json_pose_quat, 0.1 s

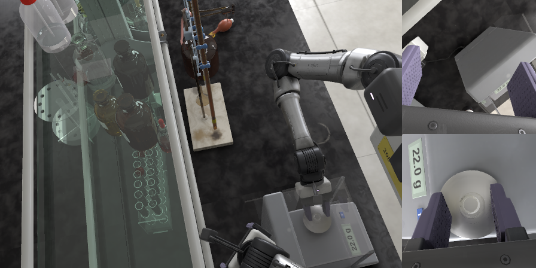R 234 -37 142, 0 72 -69, 100 0 0, 44. L 496 83 456, 16 -37 -92, -75 -65 13, 94. Camera 526 268 1372, 0 -47 -88, -97 20 -11
{"right": {"position": [0.234, -0.037, 0.142], "rotation": [0.278, -0.651, -0.650, -0.276], "gripper": 0.044}, "left": {"position": [0.496, 0.083, 0.456], "rotation": [0.140, 0.897, -0.392, 0.151], "gripper": 0.094}}

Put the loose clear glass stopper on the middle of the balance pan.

{"right": {"position": [0.234, -0.063, 0.142], "rotation": [0.275, -0.653, -0.648, -0.279]}}
